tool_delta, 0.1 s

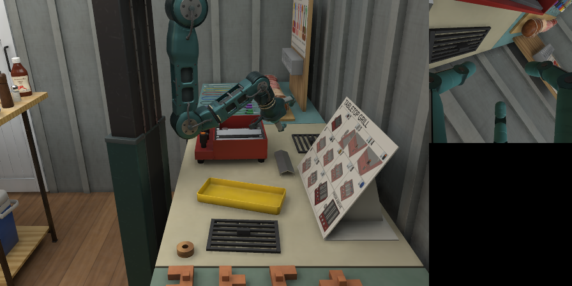R 238 458 1354, 43 41 81, -13 -86 50, 78, tips 0 -48 153, 41 24 152, -40 23 152. Base. Camera 627, -1 39 92, 100 3 0

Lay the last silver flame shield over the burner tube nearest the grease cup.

R495486499506519473500t500500500i499500500m500500500 B500500500
